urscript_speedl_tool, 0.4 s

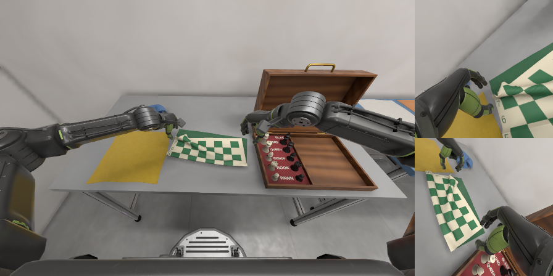R 163 391 350, 0 100 2, -48 -2 88, 36, tips 15 21 124, 24 73 125, 6 72 125, -10 40 66, -21 39 60. L -161 467 448, 1 99 10, -12 10 -99, 48, tips 15 -16 124, 23 -79 126, 6 -79 125, -10 -41 66, -21 -39 60. Base. Head 0 49. Camera 531, 0 75 66, 100 0 0

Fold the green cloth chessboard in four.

speedl(in_tool([0.041, -0.028, 0.092, -0.11, -0.02, 0.55]), a=5) # right
rq_move(174) # right
set_thumb([0.003, 0.012, 0.000]) # right
set_index([0.000, -0.006, 0.000]) # right
set_middle([0.000, -0.007, 0.000]) # right
set_ring([0.000, 0.000, 0.000]) # right
set_little([-0.001, 0.000, -0.003]) # right
speedl(in_tool([0.007, 0.076, -0.002, 0.00, 0.01, 0.08]), a=5) # left
rq_move(158) # left
set_thumb([-0.001, -0.010, 0.000]) # left
set_index([0.000, 0.009, -0.001]) # left
set_middle([0.000, 0.008, -0.001]) # left
set_ring([0.000, 0.001, -0.001]) # left
set_little([-0.001, 0.000, -0.003]) # left
set_base([0.000, 0.000, 0.000])
set_head([0.00, 0.00])
